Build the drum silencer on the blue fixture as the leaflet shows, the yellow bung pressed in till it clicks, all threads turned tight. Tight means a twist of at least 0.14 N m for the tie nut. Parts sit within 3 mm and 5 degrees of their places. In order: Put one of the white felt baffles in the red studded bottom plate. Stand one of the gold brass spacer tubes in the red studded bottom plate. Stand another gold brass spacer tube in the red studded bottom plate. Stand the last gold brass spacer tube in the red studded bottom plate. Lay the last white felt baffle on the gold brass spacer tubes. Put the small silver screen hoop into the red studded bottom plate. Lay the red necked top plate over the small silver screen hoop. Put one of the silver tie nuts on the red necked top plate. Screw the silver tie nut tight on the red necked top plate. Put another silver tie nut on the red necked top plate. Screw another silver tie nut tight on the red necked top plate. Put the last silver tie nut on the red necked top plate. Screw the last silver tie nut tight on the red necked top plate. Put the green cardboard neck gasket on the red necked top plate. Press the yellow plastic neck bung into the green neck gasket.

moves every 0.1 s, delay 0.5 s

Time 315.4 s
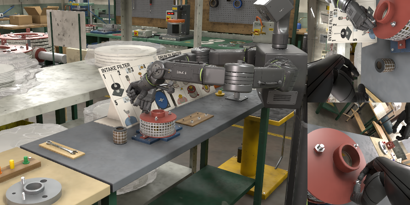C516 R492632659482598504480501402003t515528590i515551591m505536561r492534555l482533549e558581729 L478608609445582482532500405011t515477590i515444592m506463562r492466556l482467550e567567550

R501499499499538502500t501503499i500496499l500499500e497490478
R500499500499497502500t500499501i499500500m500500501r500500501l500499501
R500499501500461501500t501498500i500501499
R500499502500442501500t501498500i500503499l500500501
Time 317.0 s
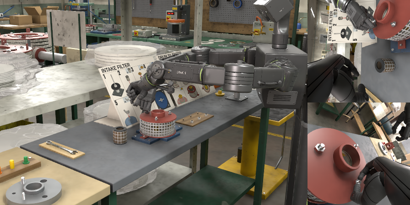C516 R492632659482598505475500403002t515529590i515551590m505536560r491534553l482533548e558579729 L478608609445582482532500405011t515477590i515444592m506463562r492466556l482467550e567567550

R500499499499486502500t500499501i500501500l500500501
R500499500500454501500t500498500i500502500
R500500502500438501500
R499499503499433501500t500499500
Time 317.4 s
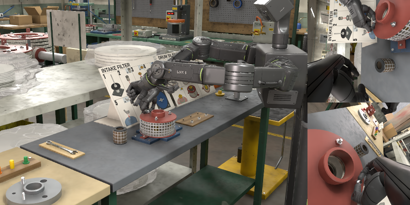C516 R493632659490598515422502437002t514530589i515552591m505536558r491534552l482534547e558568726 L478607609445582481532500405011t515477590i515444592m506463562r492466556l482467550e567566550

R499498502498433501500t501500501i500500501m500500504r500500503l501499503
R499498501497446502500
R500499500497467501500t501507497i500495498m500501502r500500501l501500501
R501499500498498501500t502514493i502488494m500500498r500500497l500500498e500499500
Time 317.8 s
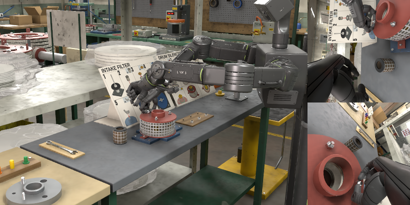C516 R493632658491598516417501444004t513528590i515552590m505536558r491534553l482534547e558568725 L478608609445582482532500405011t515477590i515444592m506463562r492466556l482467550e567566550

R502499500499529500500t502519489i503485490r500500497
R502499500500550500500t502516492i502488494m500500497l501500498
R503499500500561500500i502488493m500500497r500500498l501501498e499466491
R503499499499567501500t501514492r500500498
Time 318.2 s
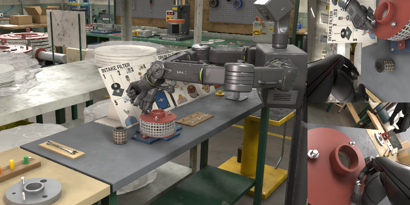C516 R492632659483598508470502405005t514527590i515553591m505536561r492534555l482533550e558578729 L478608609445582481532500405011t515477590i515444592m506463562r492466556l482467550e567566550

R502500499499571502500t501513493i502489494m500500497r500500498l500500498
R502499499499554503500t501507497i501493497m500500499r500500499l500500499
R501499499499514503500t501500500i500499500m500500501r500500501l500500501
R501500499499474502500t501499500i500501500
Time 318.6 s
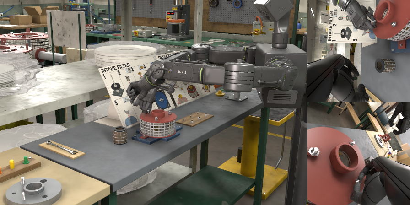C516 R492632659484598509459501409002t515529590i515551590m506536559r492534553l482533548e558575729 L478607609445582481532500405011t515477590i515444592m506463562r492466556l482467550e567566550

R500500500500447500500t501498500i500502500
R500500501500437500500t501498500i500503500
R499498501499433501500
R499498501497436501500i500498500m500500505r500500504l500499503
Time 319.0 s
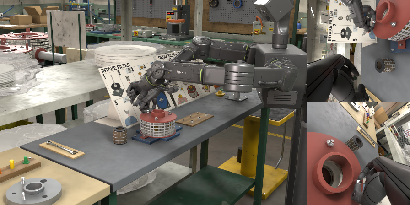C516 R493632659493598517411502455001t514530590i515552591m506536556r492534550l482533546e557568723 L478608609445582481532500405011t515477590i515444592m506463562r492466556l482467550e567567550

R499498501497452501500t500503499r500500503
R500499501497475501500t500510496i501492497m500500502r500500501l500500501
R501499500498508501500t501517492i502487493m500500498r500500498l501500498e500493502
R502499500499536501500t502516492i503488493
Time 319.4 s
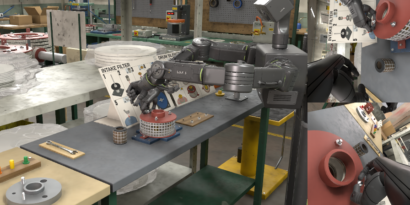C516 R493632659488598515432503427005t515528590i515553591m506536557r492534552l482534547e558571728 L478608609445582482532500405011t515477590i515444592m506463562r492466556l482467550e567567550

R502499500500555500500t501515492i502489493m500500497r500500498l501500498
R503499499499564500500t501513493m500500497r500500498l500500498
R503500499499568501500t500512494i502490495r500500498
R502499499499571502500t501511494i502491495m500500497r500500498l500500498e495476461
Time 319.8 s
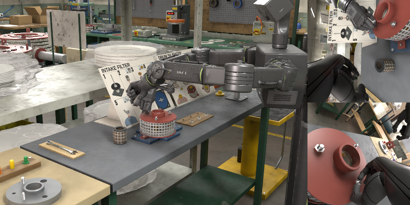C516 R492632658482598505480501402003t515528590i515551591m506536562r492534555l482533549e558581728 L478608609445582481532500405011t515477590i515444592m506463562r492466556l482467550e567567550

R501499499499558503500t501510495r500500498
R501499499500538503500t502508496i502492496m500500497r500500498l500501498
Rm500501498r500501498
R500499500500508501500t501508496i501493496
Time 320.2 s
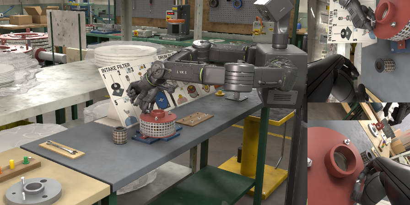C516 R492632659486598513440502420001t515530590i515551591m506536558r492534552l483533547e558572729 L478607609445582481532500405011t515477590i515444592m506463562r492466556l482467550e567567550

Rt501507497m500501499l500501499
Rr499501499
Rt501506497i501495497
R501499500t501503499i501498499r500501500
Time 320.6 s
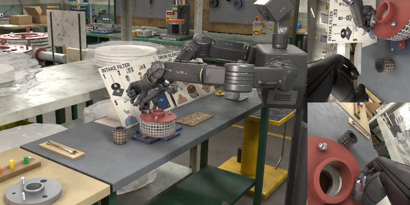C516 R493632659495598518405501470001t514530590i515551591m506536555r492534549l482533545e557566719 L478608609445582482532500405011t515477590i515444592m506463562r492466556l482467550e567567550

Rt500500499i500501500r501499501
Rt500499500l500499501
Rt500498500i499502500
Rt500498500
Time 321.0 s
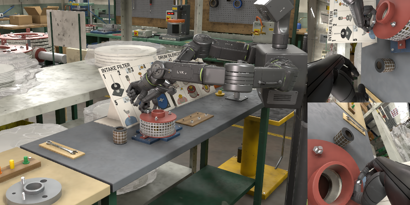C516 R493632659496598518403500476002t514529590i515551591m506537553r491535548l482535543e557565718 L478608609445582482532500405011t515477590i515444592m506463562r492466556l482467550e567567550

Ri500501500
hold
Rt500499500m500499502r500500501l500500501
R501499501500484500500t501498500i500501500m500500505r500500503
R501500501500463500500m500500505r500499503l501499504
R501500501500444500500t500498501m500500505r500498503e504510532
R501499502499435500500i500501501m500500505r499499502
R500498502499432501500r499500502l500500502
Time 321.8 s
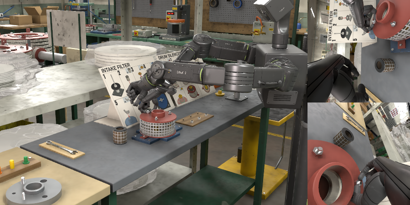C516 R493632659496598518403500477006t514527590i515553591m506537553r492534548l482534544e557565718 L478608609445582482532500405011t515477590i515444592m506463562r492466556l482467550e567567550

R499498501498432501500
R498498501497440502500t500504500i500496500r500501503l500500502
R499499501497458501500t501505498i501495498r500501501l500500501
R501499501497485501500t500501500i500499500r500501501
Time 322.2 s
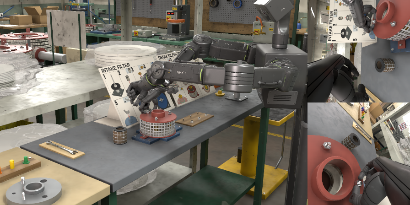C516 R493632659492598517413502451008t515525590i515554591m506537558r492533552l482533547e558566723 L478608609445582482532500405011t515477590i515444592m506463562r492466556l482467550e567567550

R502499501499517501500t500500499i500498499
R502499500500542500500t501509496i502491496m500500498r500500499l500500498e502465501
R502499500500557500500t502517491i503484490m500500497r500500497l501500498e500461493
R503499500499563501500t502516491i503484490
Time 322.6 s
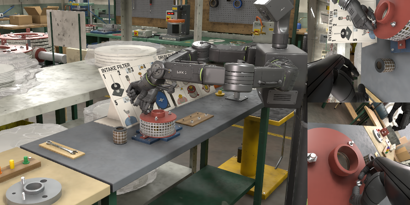C516 R492632658483598509465503407008t514525591i515554592m506537562r492533554l482533550e558576729 L478608609445582482532500405011t515477590i515444592m506463562r492466556l482467550e567566550

R503499500499567501500t502515492i502485491m500500497r500500498l501501498
R502499500499566502500t502511495i502488494r500500498l500500499
R502499500499534502500t501504498i501495498m499500500r500500499
R502499499499493502500t500499500i499500500m500500502r500500501l500500501
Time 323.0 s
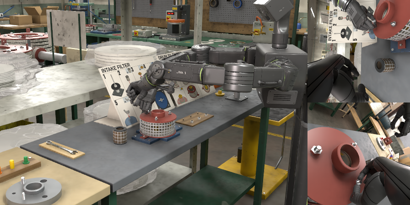C516 R492632659483598508464501407003t515528589i516550591m506537561r492534555l482533550e558576729 L478608609445582482532500405011t515477590i515444592m506463562r492466556l482467550e567566550

R501499500500458501500t501498500i498502500l500500501
R501499501500440501500t501497500i500503499
R500499502499434501500i499502499
R499498501498432501500t500499500
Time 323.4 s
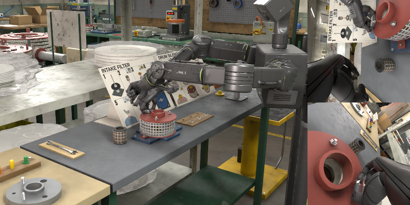C516 R493632659492598517414502449002t514529590i517550591m506537558r492534552l482533547e558567724 L478608609445582482532500405011t515477590i515444592m506463562r492466556l482467550e567567550

R499498501497443502500t500502500i498499500m500499503r500500503l500500502
R500499501497462501500t501509497i501491497m500499501r500500501l500500501
R501499501498492501500t500501501i500499501m500500502r500500502l500500502e500504500
R501499500499523501500t500502500i500499500m499500500r500501500l501500500
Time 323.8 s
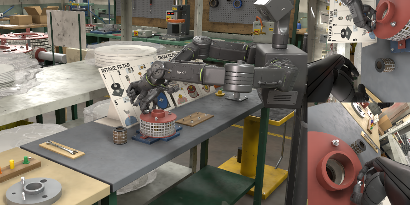C516 R493632659490598516420502440004t514527590i517552592m506537559r492534553l482533548e558569726 L478608609445582482532500405011t515477590i515444592m506463562r492466556l482467550e567567550

R502500500500547500500t500504499i500497498m500500499r500500499l501500499
R502500500500560500500t500503499i500497499m500500498r500500498e500463492
R502500500499565501500l500500498
R502500500499569501500t501503499
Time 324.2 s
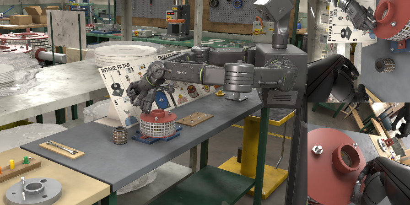C516 R492632658482598505477501403003t515528589i515551590m506536561r492534555l482533549e558580729 L478608609445582482532500405011t515477590i515444592m506463562r492466556l482467550e567567550

R501499500499559503500t501502500i500497499
R501499500499523503500t501500500i500499499l500500501
R501499500499482502500t500499500i500500499r500500501
R501500501500451501500t500498500i500502500
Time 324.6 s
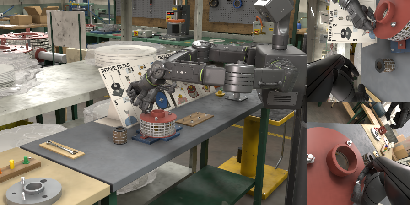C516 R492632659485598511447502415003t514528589i515551591m505536560r492534554l482533549e558572729 L478607609445582482532500405011t515477590i515444592m506463562r492466556l482467550e567567550

R500500502500438500500t500498500
R499499502499433501500
R499498501498433502500t501500501i500499500m500500503r500500502l500500502
R499498500497448502500l500500501
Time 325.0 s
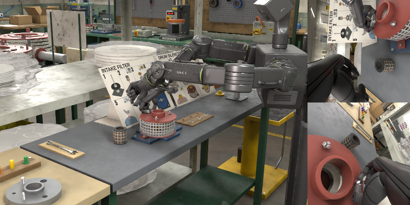C516 R493632659493598517408501460003t513528589i515551591m505536560r492534553l482533548e557567722 L478608609445582482532500405011t515477590i515444592m506463562r492466556l482467550e567567550

R500499500497469501500t502508497i501492496m500500501r500500499l500500499
R501499500498502501500t502516492i503485492m500500497e500496501
R502499501499531500500t502518490i503484491r500500497l501500498e500474502
R502499501500552500500t502517491i503485492m500500497l501501498
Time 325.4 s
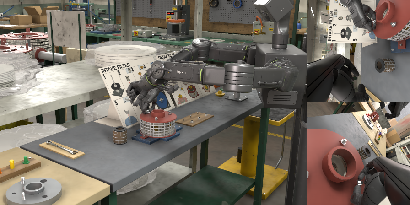C516 R493632659487598513442503419006t513526589i515553591m505536560r492534554l482533549e558573729 L478608609445582481532500405011t515477590i515444592m506463562r492466556l482467550e567567550

R503500501500562500500m500500497r500500498e499468491
R503500500499567501500t502515492i502487492r500500498l500500498
R502500500499571502500t502512494i502489494m500500497r500500498l500500498
R502500499499550503500t501506497i500494497m500500499r500500499l500500499
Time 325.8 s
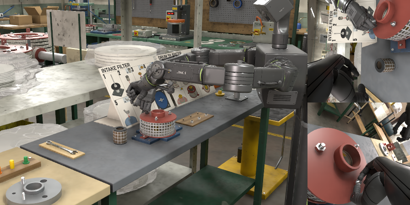C516 R492632658482598504479500402003t515527589i515550590m506536561r492534554l482533549e558581729 L478608609445582482532500405011t515477590i515444592m506463562r492466556l482467550e567567550

R502500499499510502500t501500500i499499500m500500501r500500501l500500501
R501500500499470501500t501499500i500501500m500500502e503504515
R501500501500445500500t501498500
R500499502499436501500t501497500i500502499
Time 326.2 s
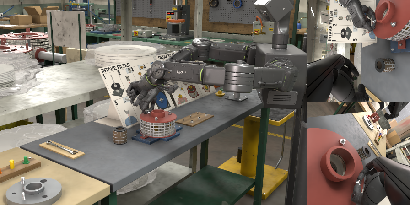C516 R492632659488598515430502429003t514528590i516551591m506536557r492534551l482534546e558570727 L478608609445582482532500405011t515477590i515444592m506463562r492466556l482467550e567567550

R499498501499433501500
R499498501498437502500t500500501i499500501m500500505r500500504l500499504
R499498501497454502500t501507498i501494498m500500504r500500503l500500503
R501499500497478501500t502515493i502487493m500500501r500501500l501500500
